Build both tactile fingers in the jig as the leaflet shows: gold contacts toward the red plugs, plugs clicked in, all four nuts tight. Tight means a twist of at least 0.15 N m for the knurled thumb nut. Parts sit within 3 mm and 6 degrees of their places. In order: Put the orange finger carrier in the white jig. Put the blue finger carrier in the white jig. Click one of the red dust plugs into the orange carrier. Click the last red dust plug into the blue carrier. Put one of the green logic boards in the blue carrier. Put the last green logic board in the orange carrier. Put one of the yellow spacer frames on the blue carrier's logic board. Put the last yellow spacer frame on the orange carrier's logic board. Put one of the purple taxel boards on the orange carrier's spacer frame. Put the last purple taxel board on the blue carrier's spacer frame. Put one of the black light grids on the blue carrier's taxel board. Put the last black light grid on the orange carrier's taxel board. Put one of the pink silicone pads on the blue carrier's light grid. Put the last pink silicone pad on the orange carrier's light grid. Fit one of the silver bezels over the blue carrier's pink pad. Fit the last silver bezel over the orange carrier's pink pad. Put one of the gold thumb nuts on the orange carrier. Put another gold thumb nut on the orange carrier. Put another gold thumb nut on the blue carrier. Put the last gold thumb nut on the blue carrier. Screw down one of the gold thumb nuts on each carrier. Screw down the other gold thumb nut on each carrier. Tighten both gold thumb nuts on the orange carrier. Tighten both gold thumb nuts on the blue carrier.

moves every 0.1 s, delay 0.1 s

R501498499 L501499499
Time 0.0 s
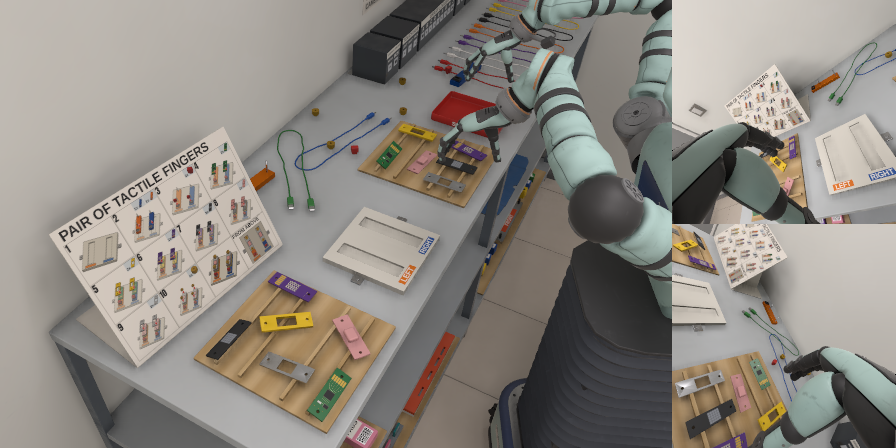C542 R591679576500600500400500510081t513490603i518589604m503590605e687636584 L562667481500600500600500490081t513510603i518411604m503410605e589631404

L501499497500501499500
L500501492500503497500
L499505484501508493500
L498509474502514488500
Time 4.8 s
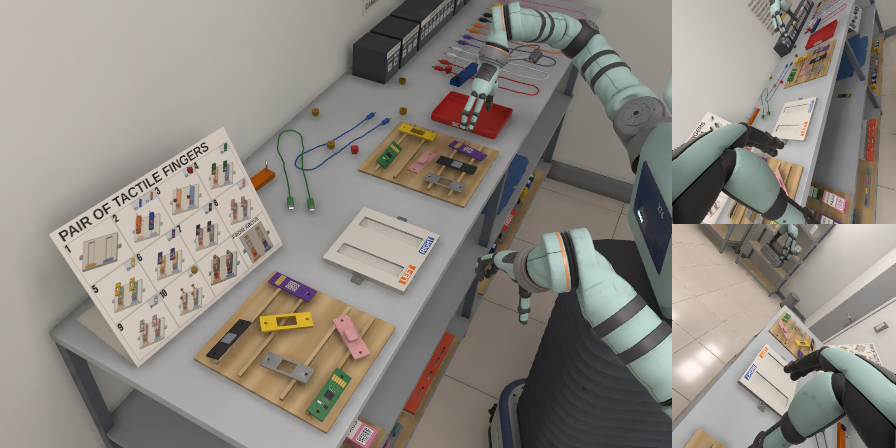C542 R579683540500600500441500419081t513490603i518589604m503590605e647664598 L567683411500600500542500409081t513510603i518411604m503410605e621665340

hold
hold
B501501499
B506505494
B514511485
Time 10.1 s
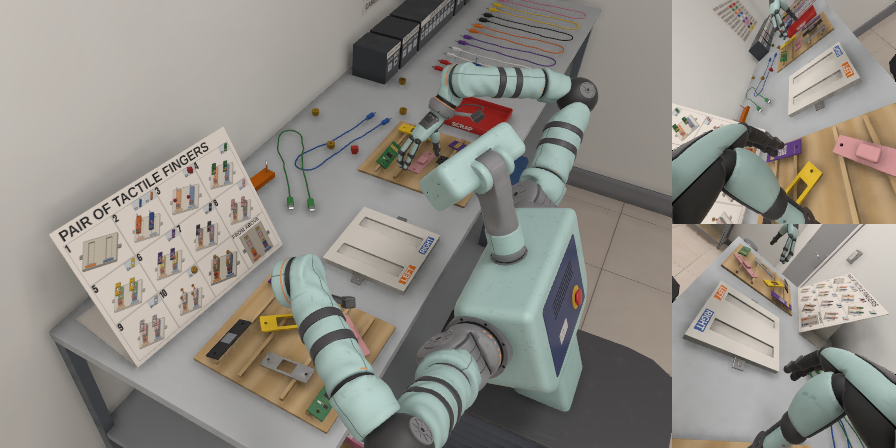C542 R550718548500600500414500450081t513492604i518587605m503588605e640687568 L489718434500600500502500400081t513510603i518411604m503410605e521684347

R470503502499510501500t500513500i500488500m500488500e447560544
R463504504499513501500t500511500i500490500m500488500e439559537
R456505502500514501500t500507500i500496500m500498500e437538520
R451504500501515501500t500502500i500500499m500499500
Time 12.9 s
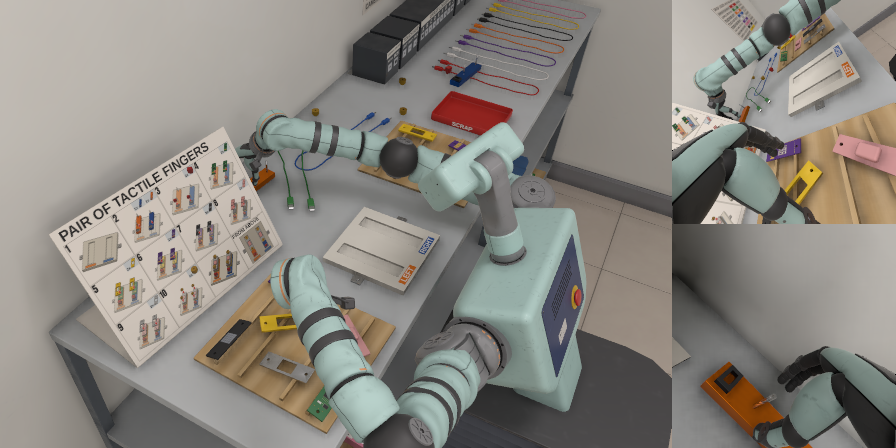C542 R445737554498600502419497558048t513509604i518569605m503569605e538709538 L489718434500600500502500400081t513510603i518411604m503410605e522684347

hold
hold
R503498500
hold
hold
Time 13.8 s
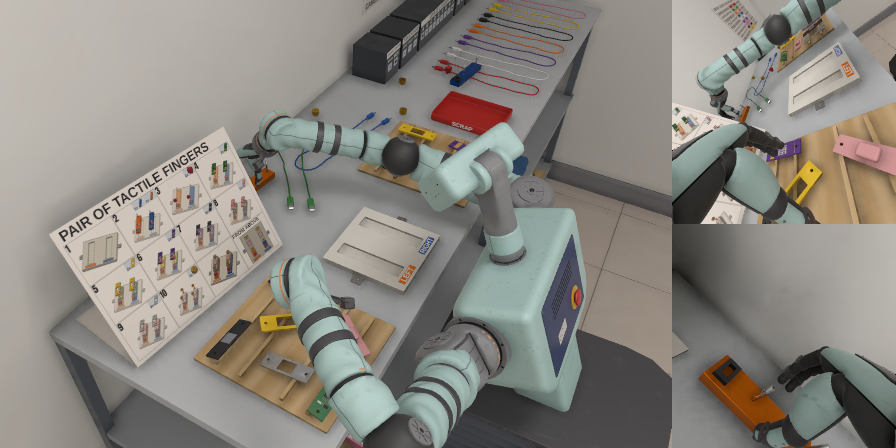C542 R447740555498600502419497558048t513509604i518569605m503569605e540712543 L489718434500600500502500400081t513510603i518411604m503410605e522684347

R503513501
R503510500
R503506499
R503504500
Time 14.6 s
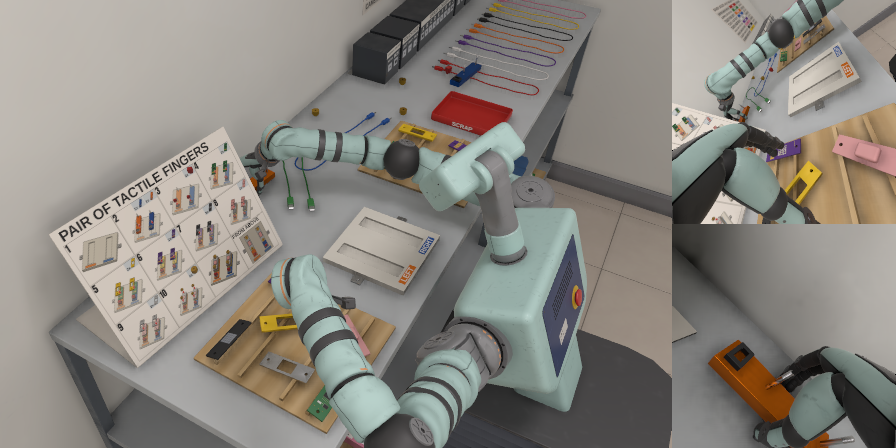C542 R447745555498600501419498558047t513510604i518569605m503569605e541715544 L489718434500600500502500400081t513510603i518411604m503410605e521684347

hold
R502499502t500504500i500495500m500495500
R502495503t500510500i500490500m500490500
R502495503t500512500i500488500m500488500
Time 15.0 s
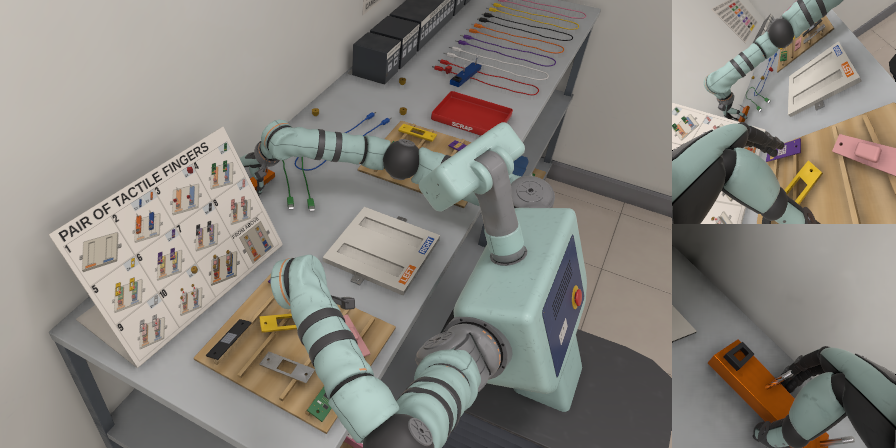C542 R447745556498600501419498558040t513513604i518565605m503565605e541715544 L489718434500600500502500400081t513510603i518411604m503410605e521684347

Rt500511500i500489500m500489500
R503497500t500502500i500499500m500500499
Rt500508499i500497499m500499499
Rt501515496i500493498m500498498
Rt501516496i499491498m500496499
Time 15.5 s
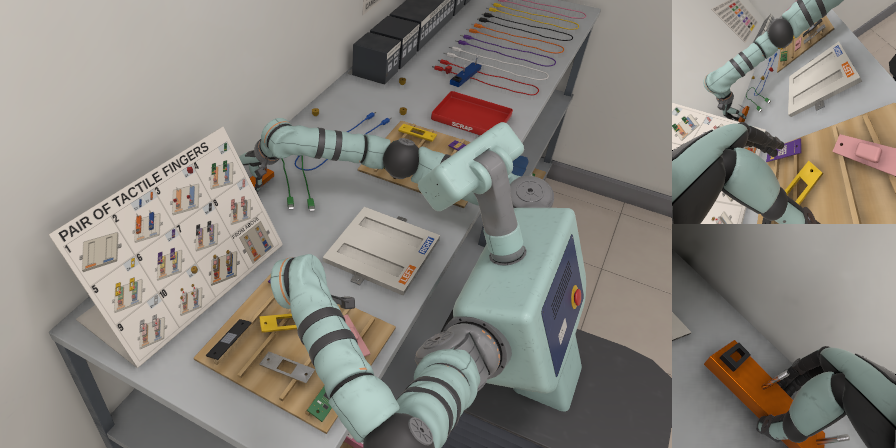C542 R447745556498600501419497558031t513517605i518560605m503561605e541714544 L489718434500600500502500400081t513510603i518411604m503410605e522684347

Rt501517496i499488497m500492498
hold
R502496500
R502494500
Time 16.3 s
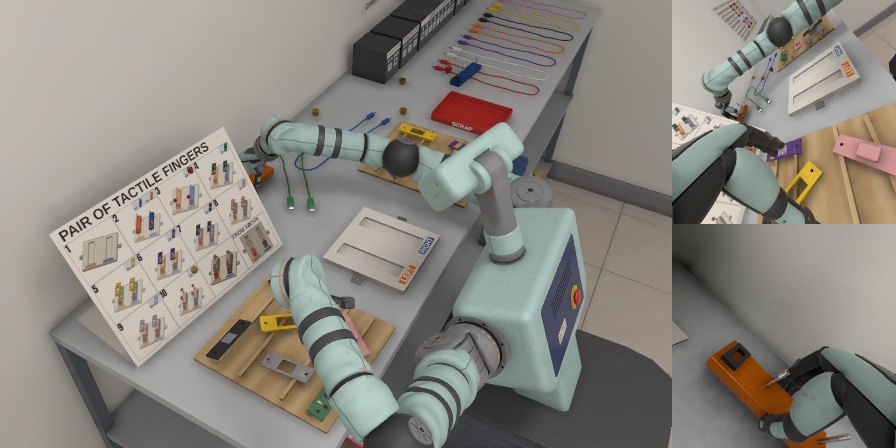C542 R447740556498600502419497558029t513518605i517559605m503560605e540711542 L489718434500600500502500400081t513510603i518411604m503410605e522684347

R503485500
hold
hold
hold
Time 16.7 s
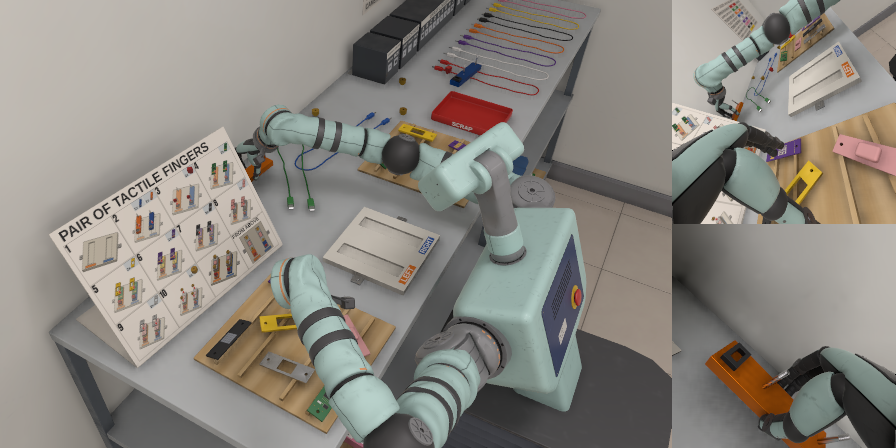C542 R447736556498600501419497558029t513518605i517559605m503560605e540709541 L489718434500600500502500400081t513510603i518411604m503410605e522684347

hold
R504497499e500496499
Re501492500
Re500490498
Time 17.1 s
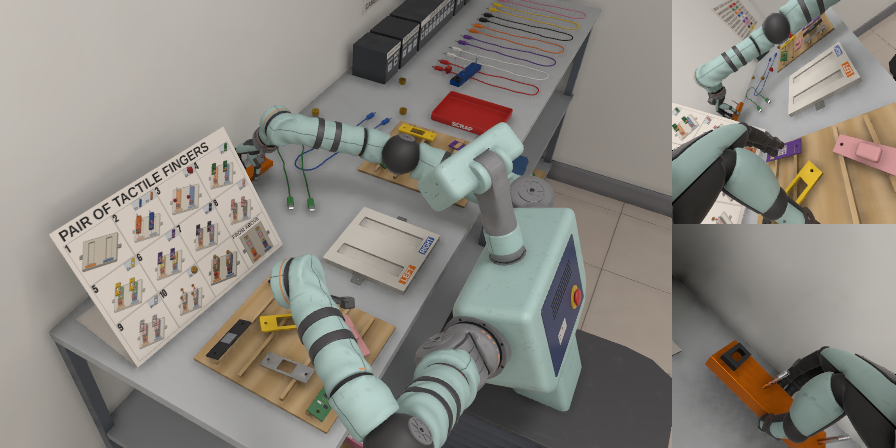C542 R447736556498600502419497558029t513518605i517559605m503560605e541707542 L489718434500600500502500400081t513510603i518411604m503410605e522684347

hold
Re499495496
hold
hold
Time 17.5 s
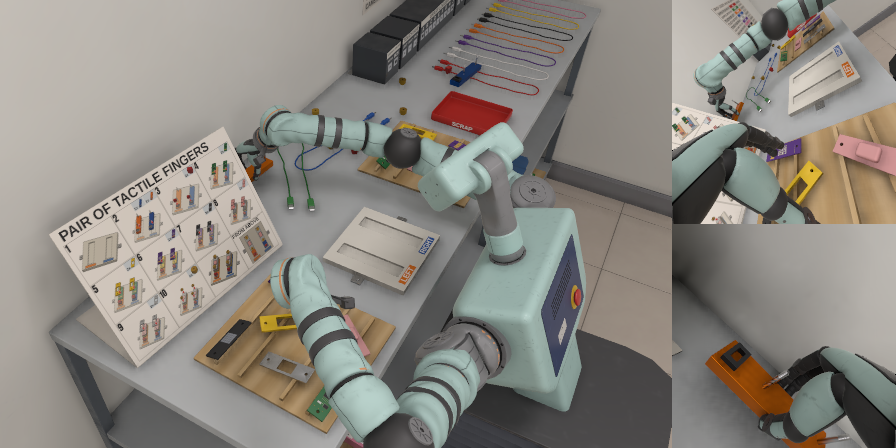C542 R447736556498600502419497558029t513518605i517559605m503560605e541705542 L489718434500600500502500400081t513510603i518411604m503410605e522684347

hold
R505497498500498500500
R509496496500494500500
R516495492500490500500
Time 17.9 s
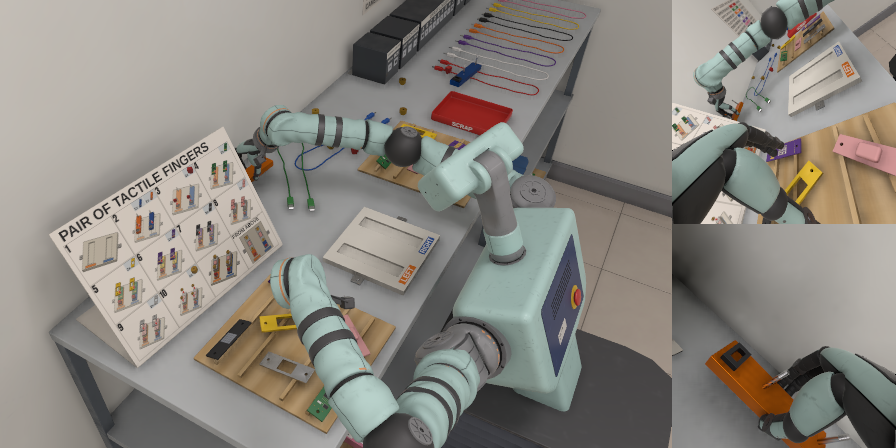C542 R447736555498600502417497556029t513518605i517559605m503560605e543705545 L489718434500600500502500400081t513510603i518411604m503410605e522684347

R522495489499488500500
R525495487499486500500
R526495485499486500500
R529495483499491500500
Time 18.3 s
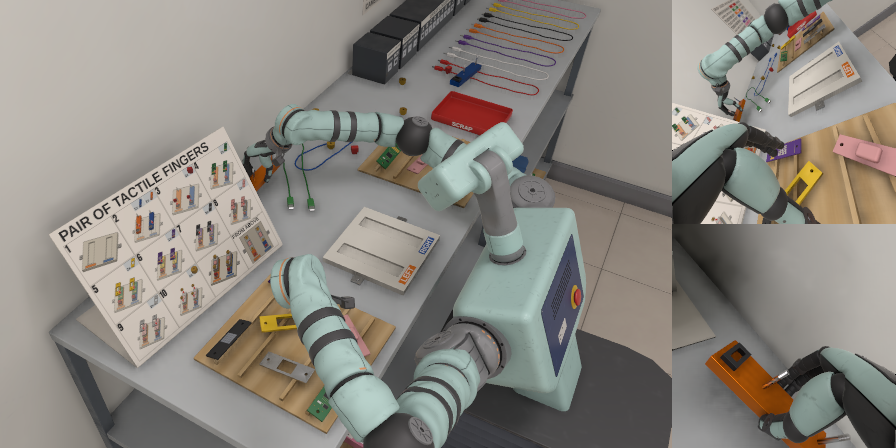C542 R456734550497600501408497539029t513518605i517559605m503560605e552705558 L489718434500600500502500400081t513510603i518411604m503410605e522684347

R532494481499495499500
R527495485500498499500e514494512
R519496490
R510496494
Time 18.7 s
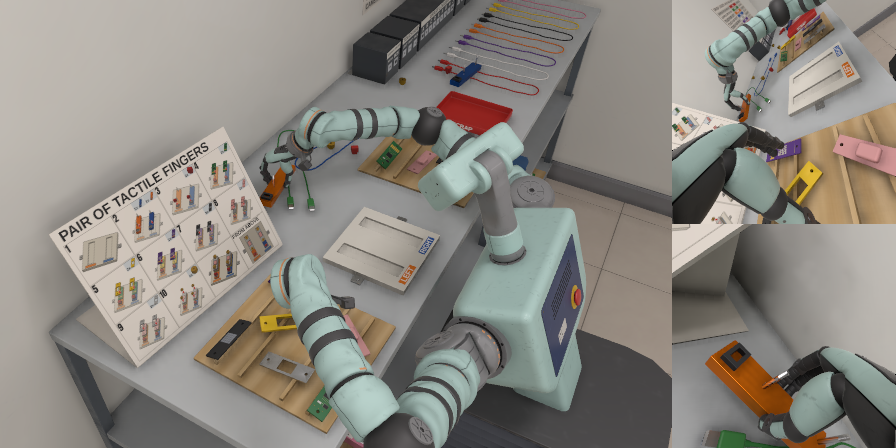C542 R467733543497600502406496533029t513518605i517559605m503560605e559703564 L489718434500600500502500400081t513510603i518411604m503410605e522684347

R504496498
hold
hold
hold
hold
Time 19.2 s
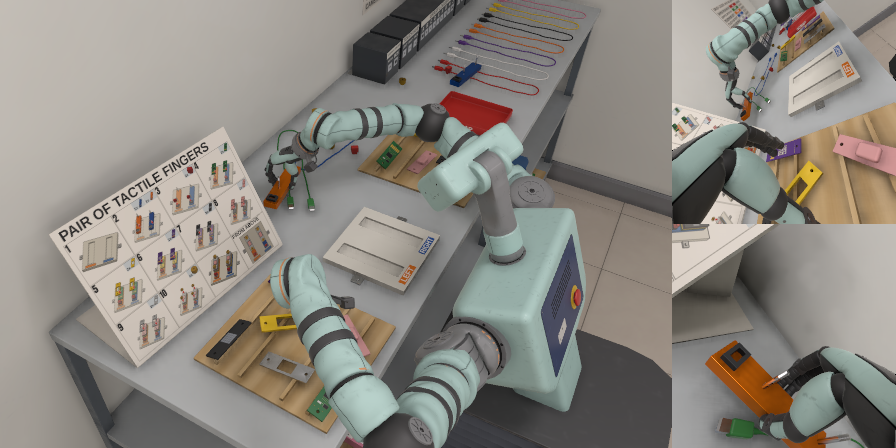C542 R469733542498600501406497533029t513518605i517559605m503560605e560703565 L489718434500600500502500400081t513510603i518411604m503410605e522684347

R501498499
R500498499
hold
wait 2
R502494500 L502496499
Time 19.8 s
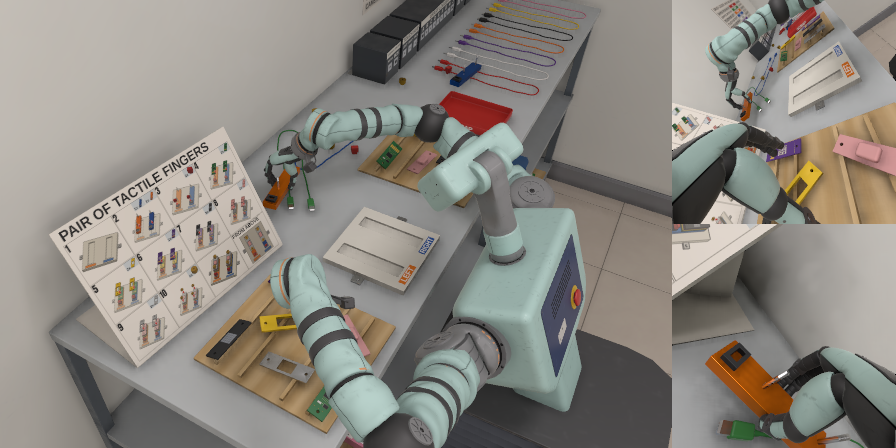C542 R468733542498600501406497533029t513518605i517559605m503560605e559703564 L489718434500600500502500400081t513510603i518411604m503410605e522684347

R503487500500500501500e500495496 L503490498501500501500e495498498
R503479499e502489493 L504482498e493492497
R504473498e502482490 L505476498e489488497
R504472499t500517496m501494499e501481489 L504473498e485491498
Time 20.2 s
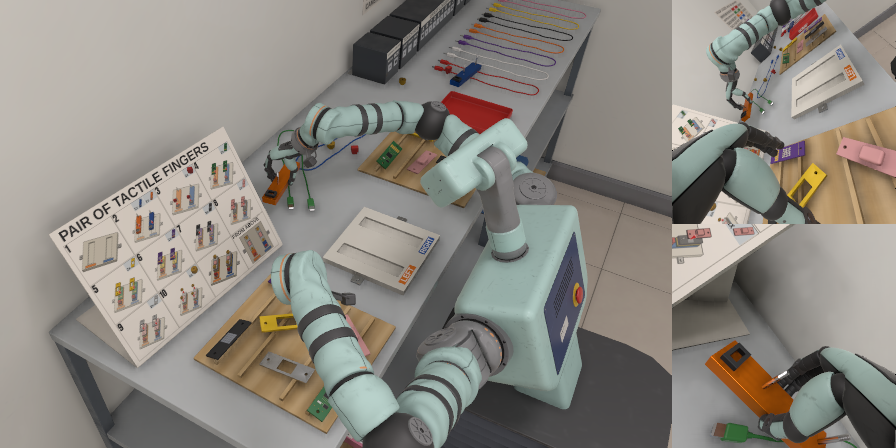C542 R469726542497600501406497533029t513518605i517559605m503560605e560697562 L489712434499600501502501400081t513510603i518411604m503410605e521680346

R502471500500500501500e501480488 L502473499500500501500e482496499
R500475500e501481488 L501476499e481500500
R500479501e501483489 L501480500e484500501
R502481500e501484489 L501481500e486499502
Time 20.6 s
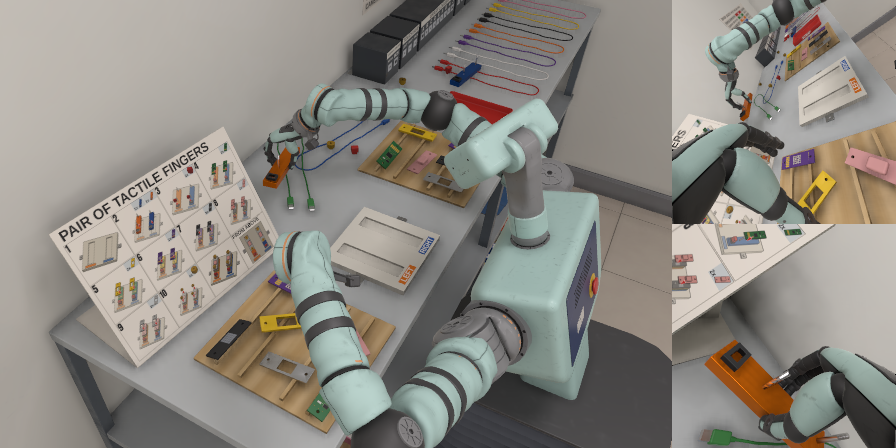C542 R469715542496600501406496533029t512518605i517559605m504560606e562688558 L490701433499600501502501400081t513510603i518411604m503410605e515677345

R502477500e501481488 L501478499e488496503
R502478500e500482488 L502478499e490493504
R502480500e500484488 L502480500500500500500e492492504
R501480501e500483487 L501480501e493490504
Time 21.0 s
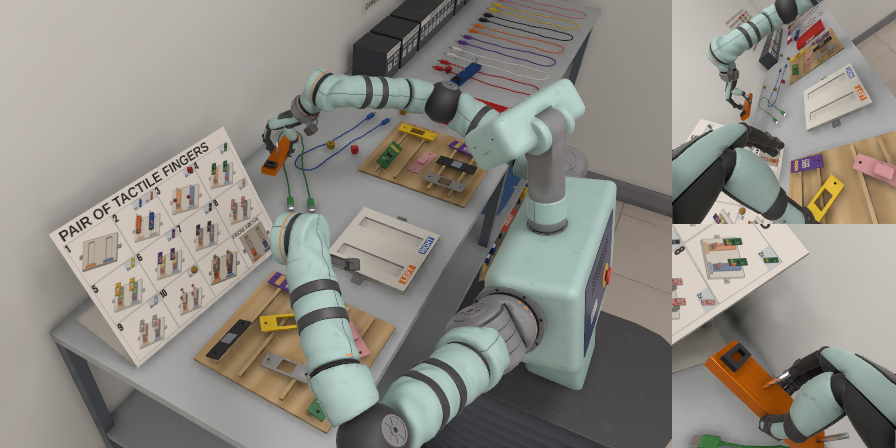C542 R469706542496600501406496533029t512518605i517559605m504560606e563680553 L490692433499600501502501400081t513510603i518411604m503410605e512673346

R501480501500500500500e499483486 L501480501e495487504
R501481501e499484486 L501480500500500500500e496485504
R501484501e499486486 L501483500e497485504
R501490500500500500500e498492487 L500489501499500500500e497489503
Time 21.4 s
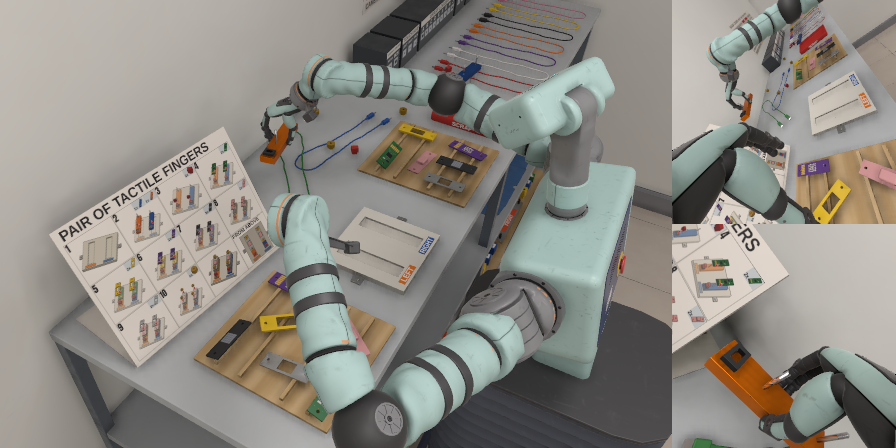C542 R468698542497600501406496533029t512518605i517559605m504560606e563672548 L489684433499600501502501400081t513510603i518411604m503410605e511666346

R501496500e497501492 Le498496503
R501500501 L500499501
L500498501500500500500
R501495501500500500500t502517496m500493498
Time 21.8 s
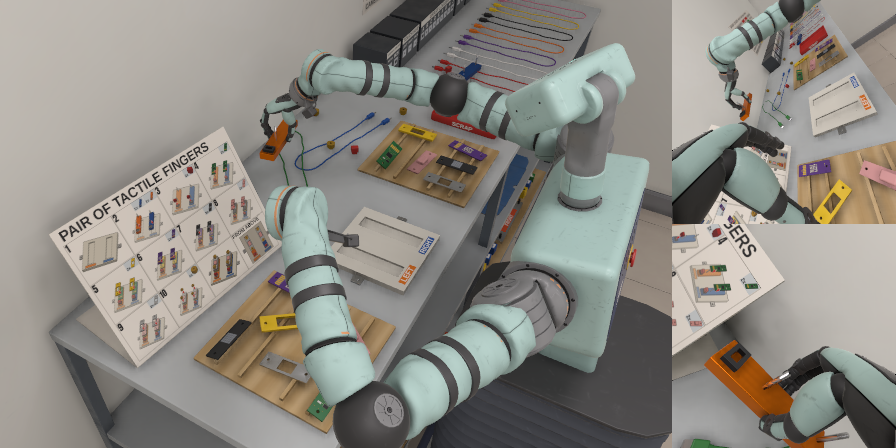C542 R468698542497600501406497533029t512518605i517559605m504560606e563673546 L489683434500600500502500400081t513510603i518411604m503410605e511665347

hold
R504495498
R507498496500498500500
R511503493500494500500
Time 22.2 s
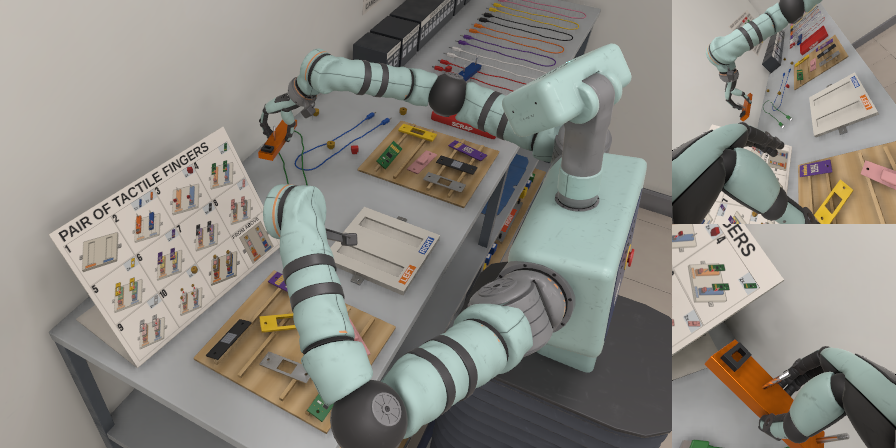C542 R469698542497600501406497533029t512518605i517559605m504560606e563673547 L489683434500600500502500400081t513510603i518411604m503410605e511665347

R516507487500489499500
R520510482499485499500
R523512479499484499500
R524512478500483499500
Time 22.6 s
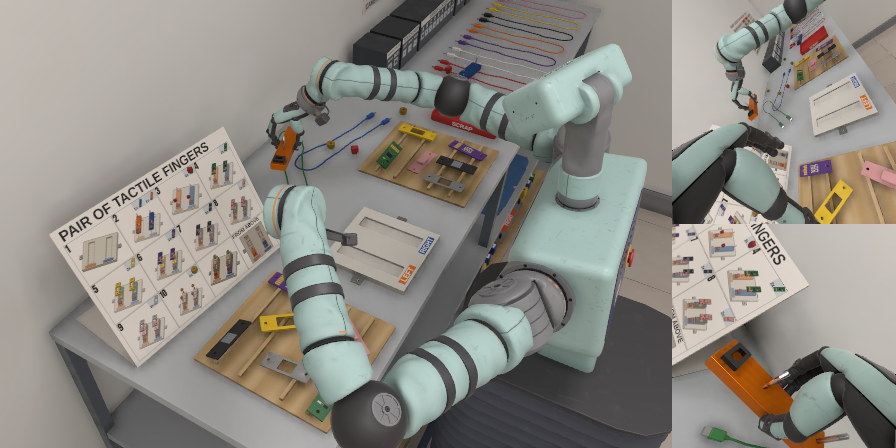C542 R475703535498600500401498515029t512518605i517559605m504560606e569679553 L489683434500600500502500400081t513510603i518411604m503410605e511665347

R524512478500482498500
R524513478499482498500
R524514478499483498500
R524514478500483498500
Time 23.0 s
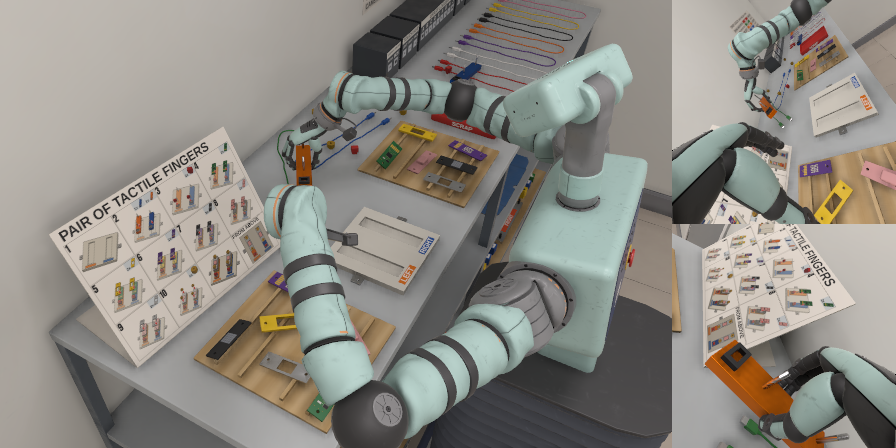C542 R485709525500600501401500489029t512518605i517559605m504560606e574685558 L489683434500600500502500400081t513510603i518411604m503410605e511665347

R524513478500483499500
R524512478500482499500
R524513478500482498500
R523513478500483498500
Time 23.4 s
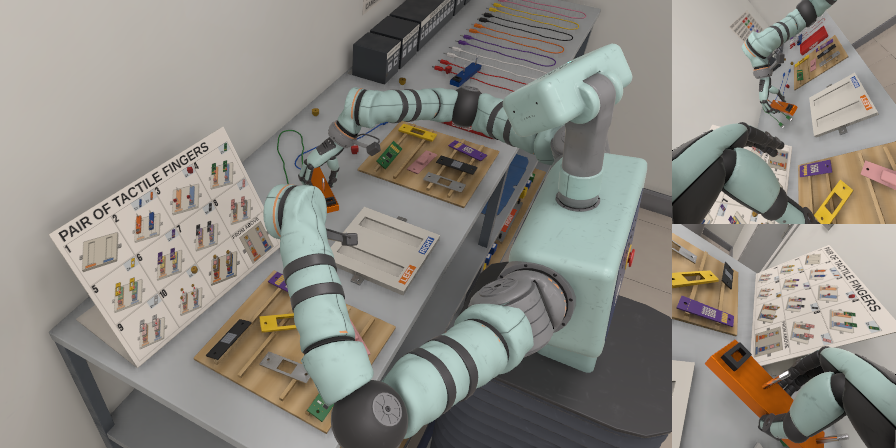C542 R495716516501600502407502464029t512518605i517559605m504560606e578690560 L489683434500600500502500400081t513510603i518411604m503410605e511665347

R523513477500483499500
R524514477500482499500
R524513478501482498500
R524513478501483498500
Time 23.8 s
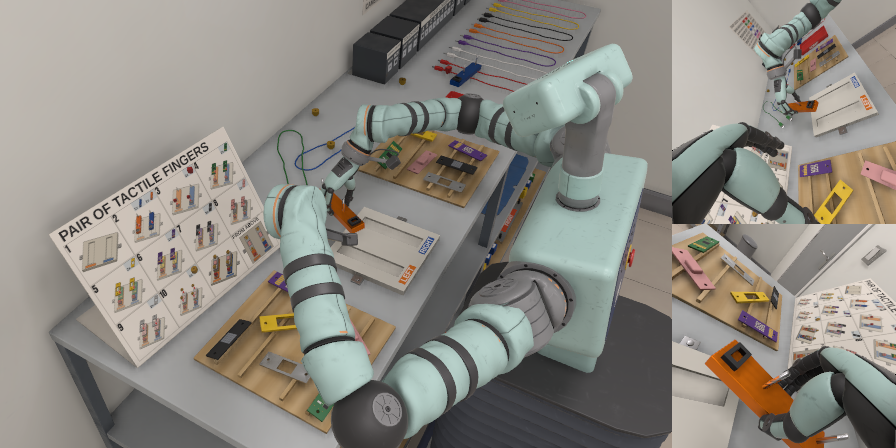C542 R505723506502600503419504441029t512518605i517559605m504560606e580695560 L489683434500600500502500400081t513510603i518411604m503410605e511665347

R524514477500483499500
R523513477500482499500
R523513479501483499500
R522513480501484499500
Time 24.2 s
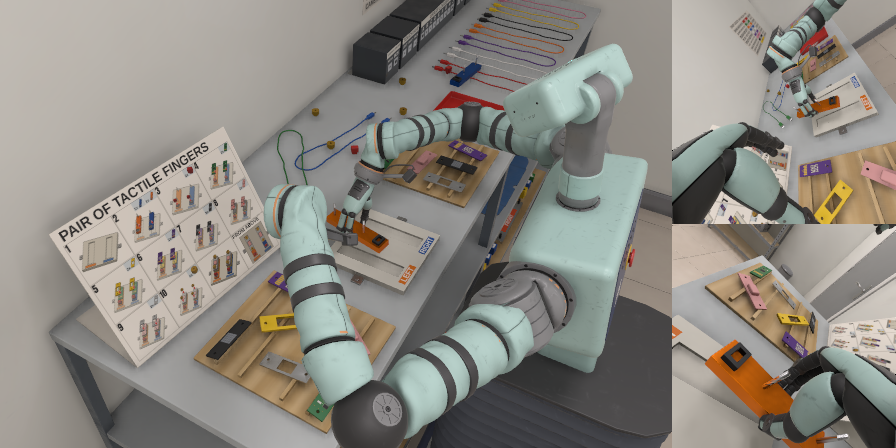C542 R514730496503600505438506422029t512518605i517559605m504560606e581700559 L489683434500600500502500400081t513510603i518411604m503410605e511665347

R516513485500488499500
R509513493500494500500
R504507498500498500500
R502501499t503517496
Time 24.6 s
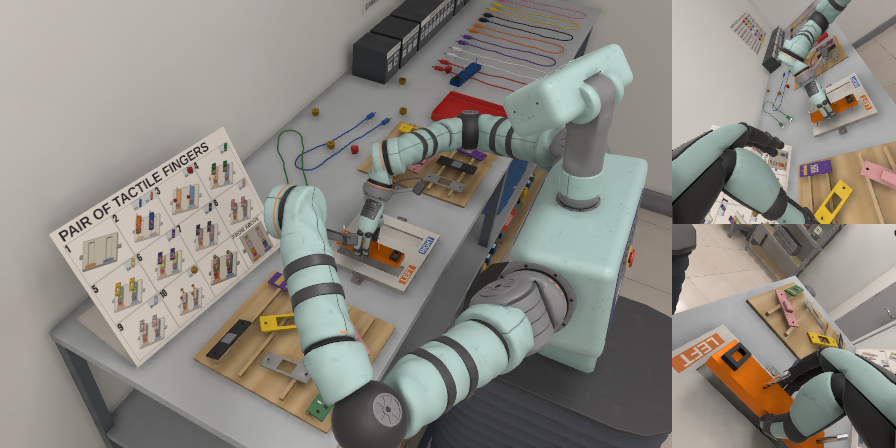C542 R520737491502600506450507414029t512518605i517559605m504560606e581704557 L489683434500600500502500400081t513510603i518411604m503410605e511665347

hold
hold
R502499500501500501500
R502501499501501502500
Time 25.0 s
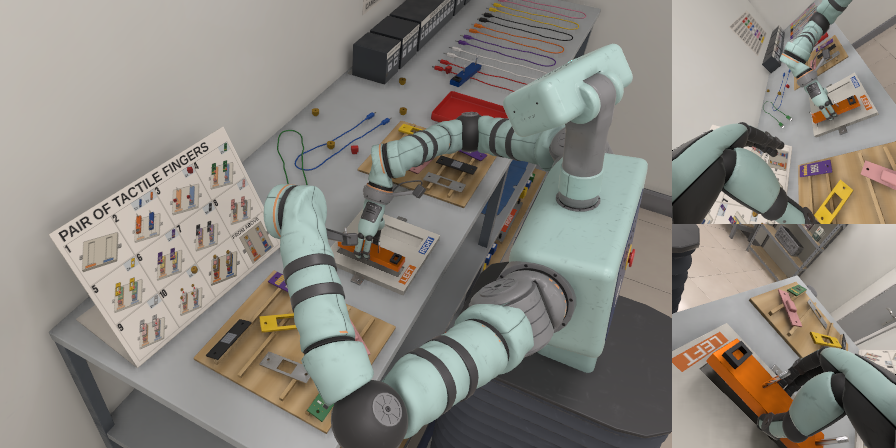C542 R520737491502600507450507414029t514518605i517559605m504559606e581704557 L489683434500600500502500400081t513510603i518411604m503410605e511665347

R501502499501501502500
R501503500502501502500
R502503500t500517496
R502503500500500500500
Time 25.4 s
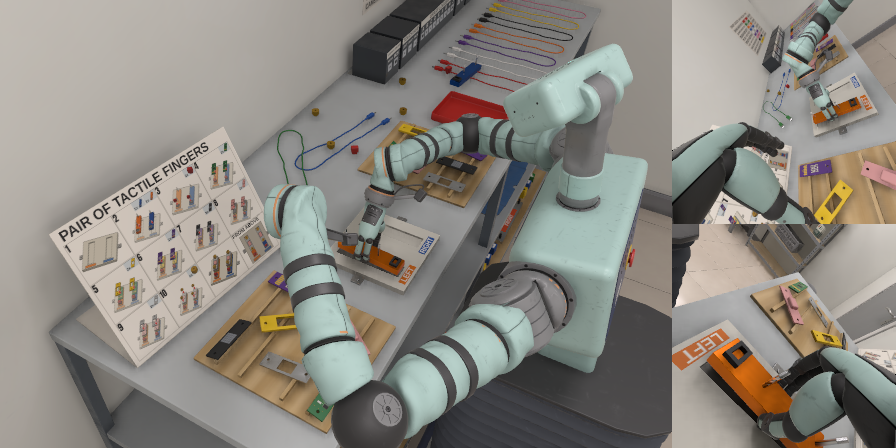C542 R520739490500600509449508415029t514518605i517559605m504559606e582706557 L489683434500600500502500400081t513510603i518411604m503410605e511665347

R503501500
R504499499
R503499499499500499500
R501499499499500498500
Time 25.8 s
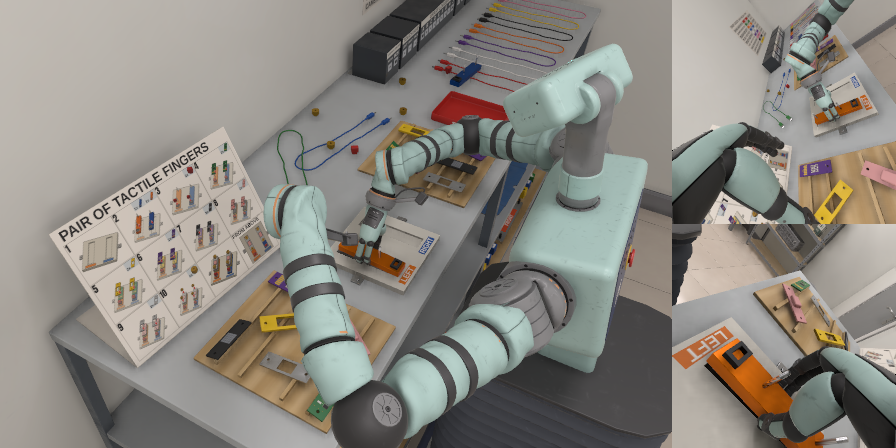C542 R521740490500600509449507414029t514518605i517559605m504559606e582706557 L489683434500600500502500400081t513510603i518411604m503410605e511665347

R499499499
R499499499499500500500
R500499500495500502500e507511499
R502500502492500504500
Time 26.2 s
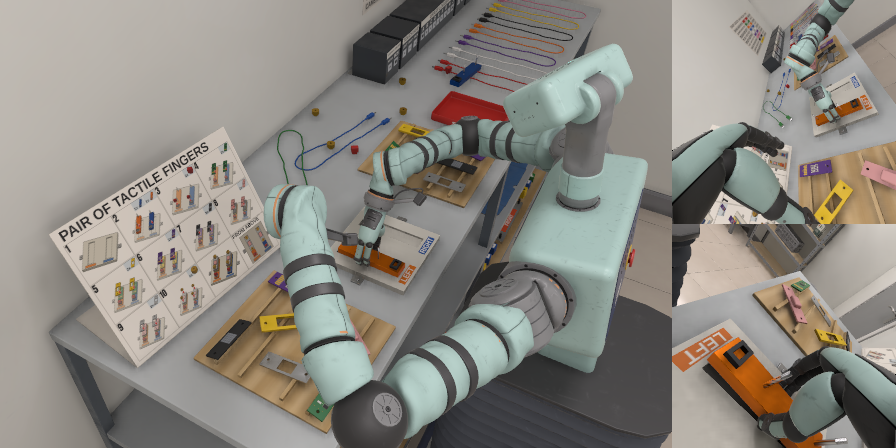C542 R520741489501600506449506414029t514518605i517559605m504559606e583708556 L489683434500600500502500400081t513510603i518411604m503410605e511665347

R503500503493500504500
R503500503496500503500
R502500502498500502500t499517496i500490498
hold
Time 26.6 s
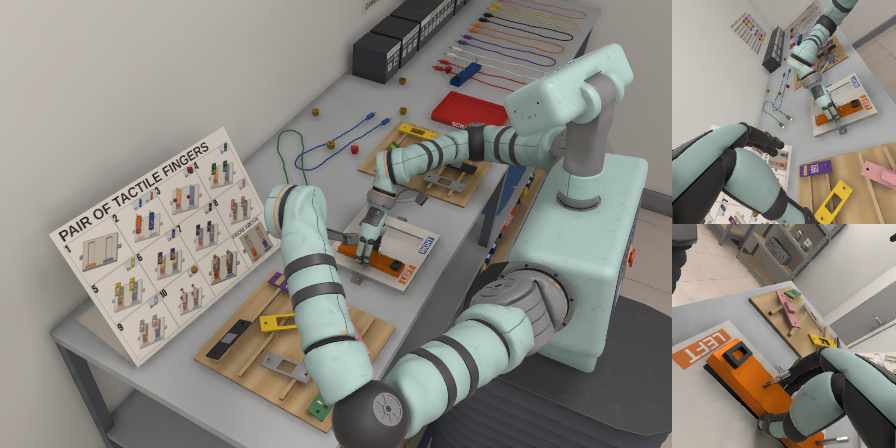C542 R520741490496600497449496414029t513518605i517559605m504559606e587712557 L489683434500600500502500400081t513510603i518411604m503410605e511665347

hold
hold
R501495499502500500500
R501492499505500500500
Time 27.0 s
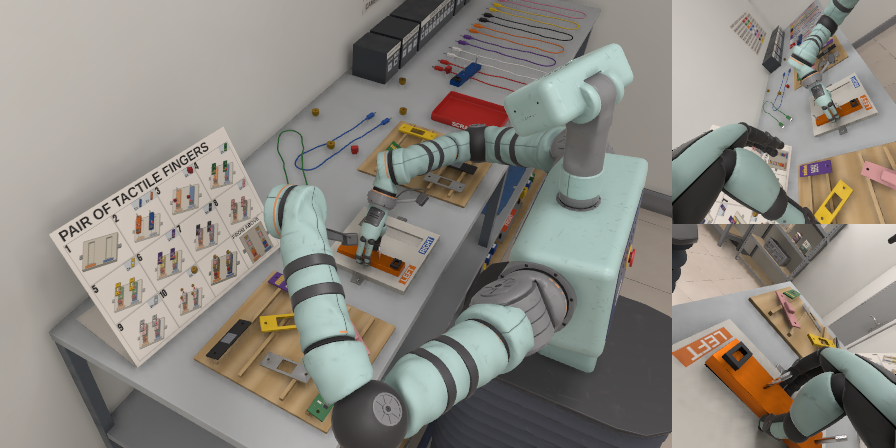C542 R520741490496600498449496414029t512518605i518559605m504560606e587712557 L489683434500600500502500400081t513510603i518411604m503410605e511665347

R501491500506500499500
R501492500506499499500
R500492500505499500500
R500492500505500500500
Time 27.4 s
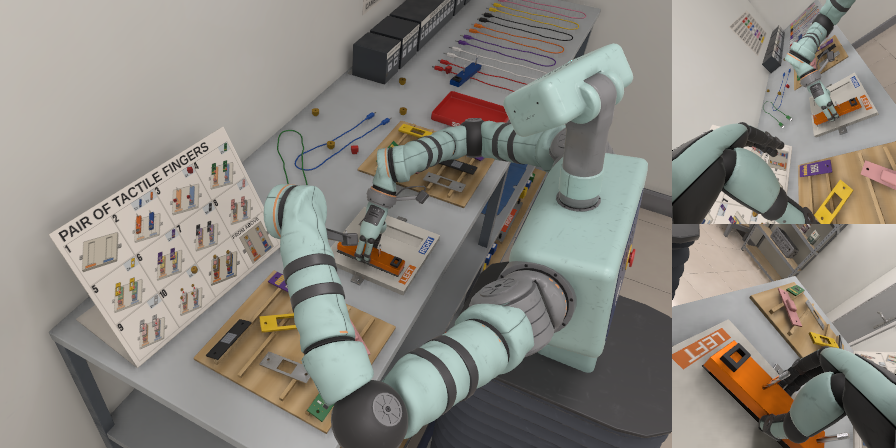C542 R520739490497600506450504414029t512518605i518559605m504560606e583707557 L489683434500600500502500400081t513510603i518411604m503410605e511665347

hold
R501497500501500500500t502517495m499493497
hold
hold
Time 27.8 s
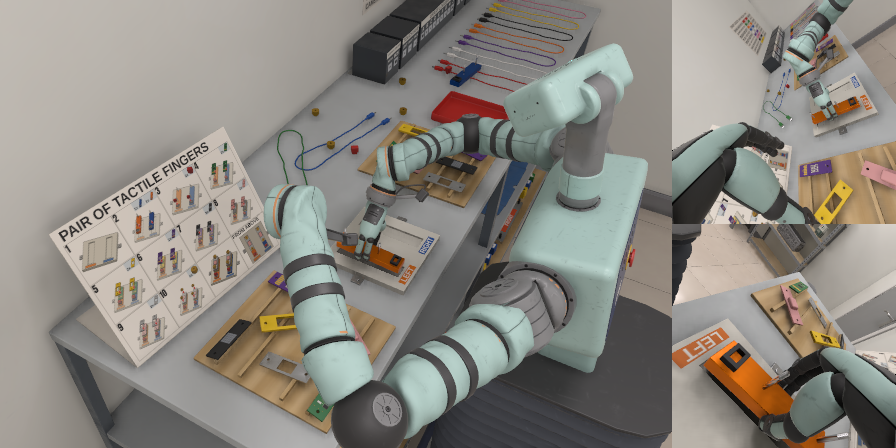C542 R520737490497599510449507414029t512518604i518559605m503560606e582705557 L489683434500600500502500400081t513510603i518411604m503410605e511665347

R501501501499501498500
R501504501497502497500
R501505501498502498500
R502503500
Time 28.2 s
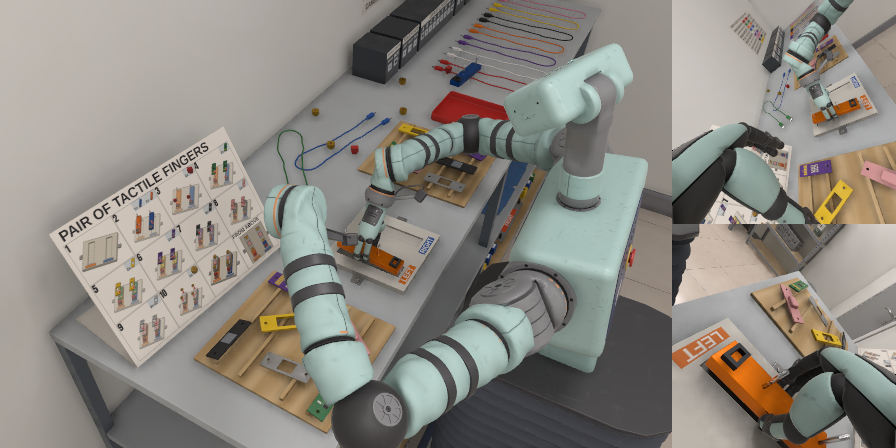C542 R520739491501600508448507415029t513518604i518559605m502559605e582707557 L489683434500600500502500400081t513510603i518411604m503410605e511665347

R503501499500500499500
R504499499
R502499500499500499500
R500500500499500498500
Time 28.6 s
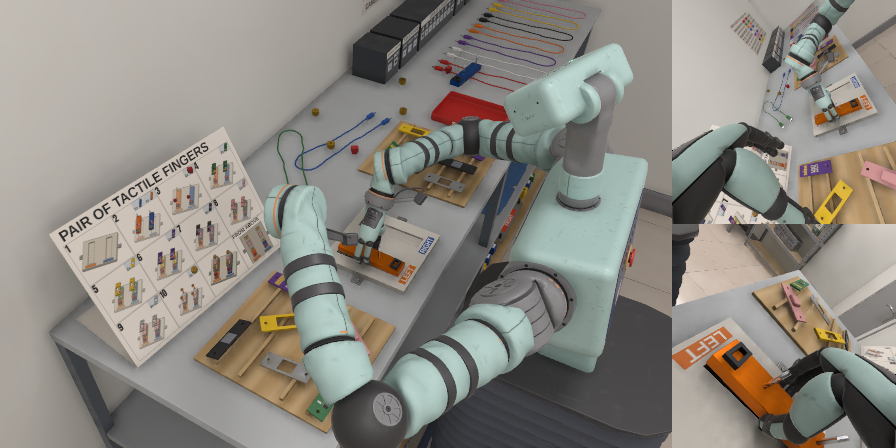C542 R520740490502600507448507415029t513518604i518559605m502559605e582707557 L489683434500600500502500400081t513510603i518411604m503410605e511665347

R499499499
R499498498499500500500
R501499500496500503500
R502500502492500505500
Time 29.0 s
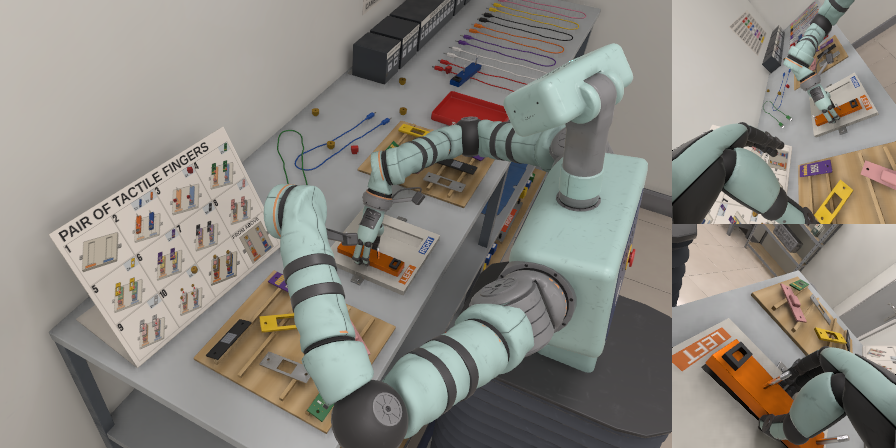C542 R520741490503600505448506415029t513517604i518559605m502559605e583708556 L489683434500600500502500400081t513510603i518411604m503410605e511665347

R503501503493501504500
R503501503495500503500
hold
hold
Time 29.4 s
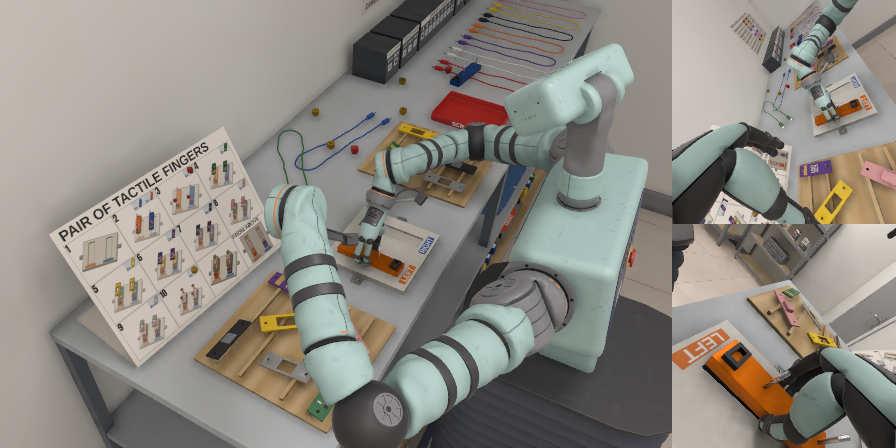C542 R520741490497600496448495415029t512518604i518559605m502559605e587712557 L489683434500600500502500400081t513510603i518411604m503410605e511665347

hold
R501497500502500499500
R501494500505499499500
R501492500506499499500t500517496i500490497m501494498
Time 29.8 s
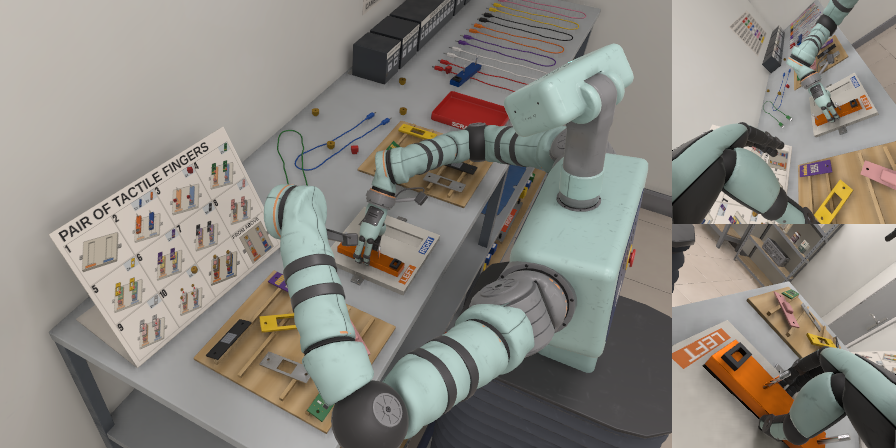C542 R520741490498600498448497414029t513518604i518559605m502559605e586710557 L489683434500600500502500400081t513510603i518411604m503410605e511665347

R501492500505499498500
R501493500505499498500
R500493500505499499500
hold
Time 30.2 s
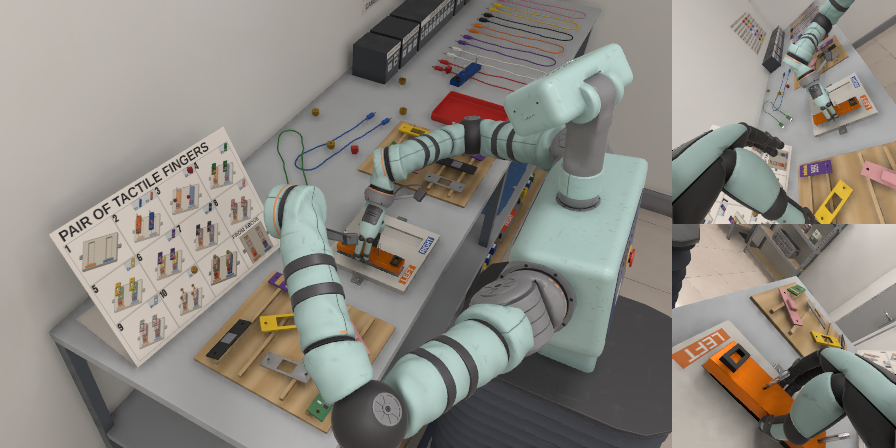C542 R520739491501600506450506414029t512517604i518559605m503559605e582705557 L489683434500600500502500400081t513510603i518411604m503410605e511665347

R501497500501500500500
hold
hold
R502500500500502499500
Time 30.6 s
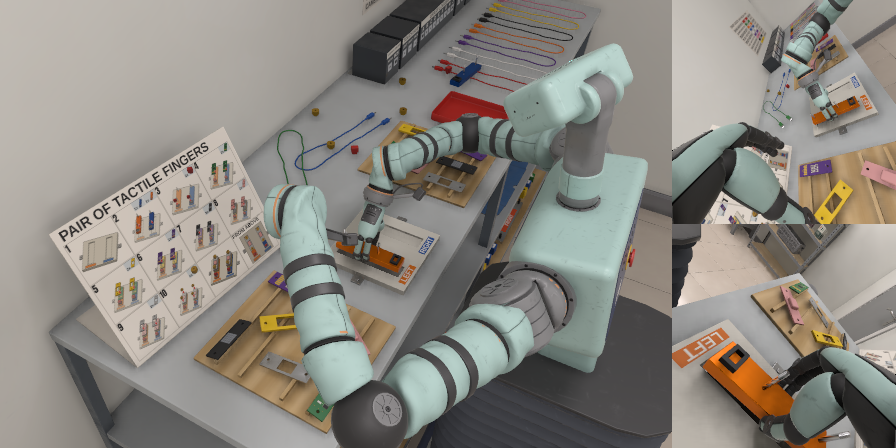C542 R520738491501600508450508414029t511517604i518559605m503559605e581705557 L489683434500600500502500400081t513510603i518411604m503410605e511665347

R502503500499504499500t502517496
R501504500
R502503501
R503502500
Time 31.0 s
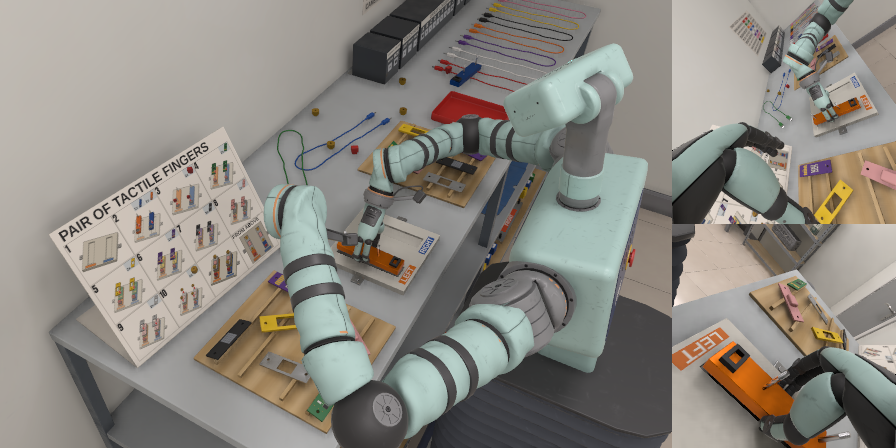C542 R520740491502600507447507415029t512517604i518559605m503559605e582706557 L489683434500600500502500400081t513510603i518411604m503410605e511665347

R504500499500500499500
R502499499499500498500
R501499499499500498500
R500498499
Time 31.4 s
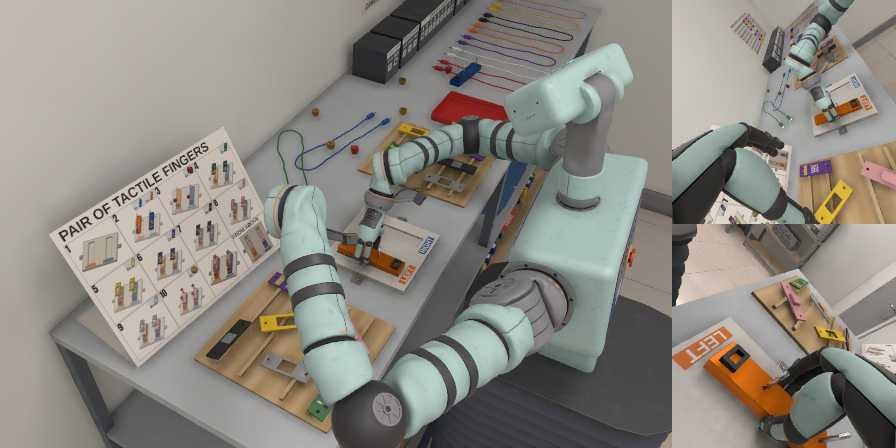C542 R520741490504600506447508415029t512517604i518559605m503559605e582706557 L489683434500600500502500400081t513510603i518411604m503410605e511665347

R500498498499500500500t503518496
R501499500495501502500
R502500502492501505500
R502500503493500505500e514517501
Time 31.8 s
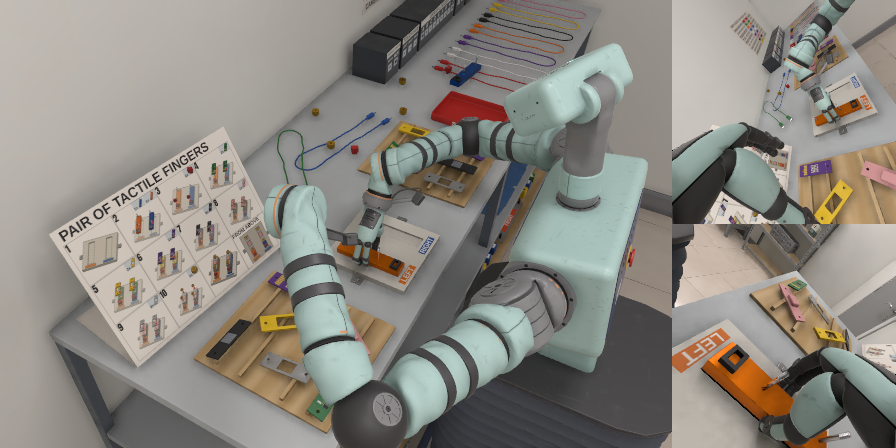C542 R520741490503600501447503415029t512517604i518558605m503559605e585709557 L489683434500600500502500400081t513510603i518411604m503410605e511665347

R502500502495500503500
R502500501
hold
hold
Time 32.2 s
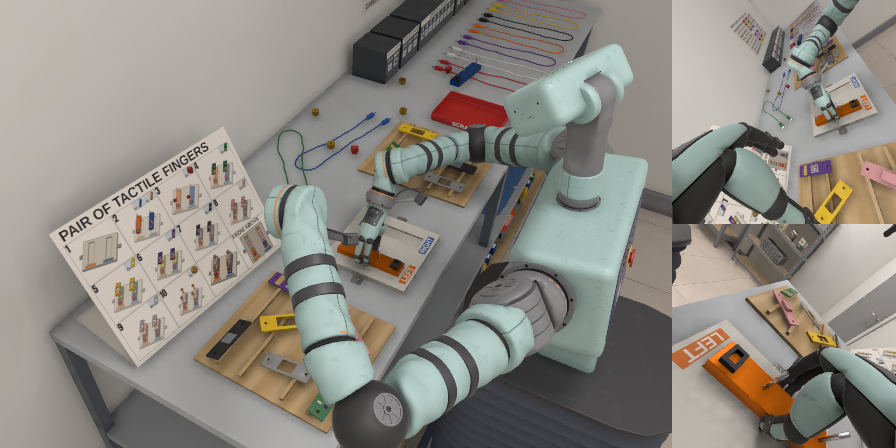C542 R520742490499600496447496415029t512517604i518559605m503560605e587712557 L489683434500600500502500400081t513510603i518411604m503410605e511665347

hold
R501497500502500499500
R501494500504500499500
R501492500505500499500
